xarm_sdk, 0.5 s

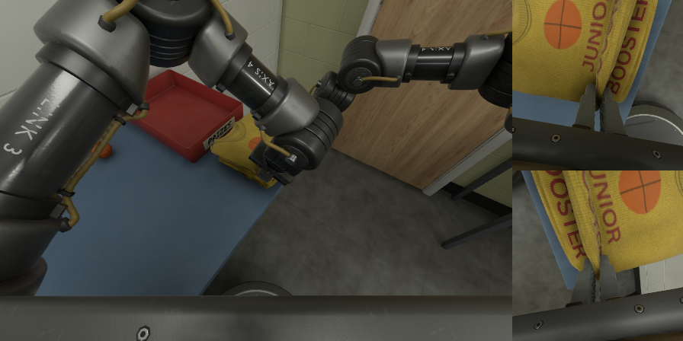R 583 -109 884, 20 33 -92, 52 76 38, 8. L 463 -25 884, 43 17 -89, -48 -79 -38, 8. Base. Head 0 54. Camera 122 1 1358, 58 0 -81, 0 -100 0
right.set_servo_cartesian([583.1, -109.2, 883.9, 157.5, -1.1, 146.0])
right.set_gripper_position(59)
left.set_servo_cartesian([463.3, -25.4, 884.5, -156.8, -14.9, -37.3])
left.set_gripper_position(62)
base.move(0.0, 0.0, 0.0)
head.move(-0.1, 54.4)

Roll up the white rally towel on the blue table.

right.set_servo_cartesian([582.2, -111.4, 896.9, 158.6, -1.0, 145.9])
right.set_gripper_position(354)
left.set_servo_cartesian([462.0, -28.2, 897.4, -158.1, -14.7, -37.0])
left.set_gripper_position(242)
